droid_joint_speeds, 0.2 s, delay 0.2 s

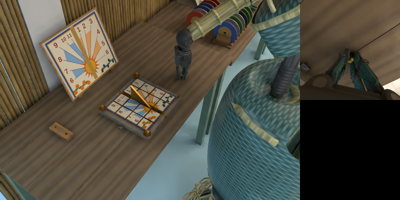R joints 120 52 41 125 -88 -61 106, 589 -256 21, 0 0 -100, -66 -75 0, 14. Torso joints 646. Base. Camera -109 682 1095, 47 -48 -74, -71 -71 0

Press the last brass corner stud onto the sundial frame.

[0.12, 0.02, 0.01, 0.03, 0.11, -0.07, -0.04, 1.00, 0.000, 0.000, 0.000, 0.00]
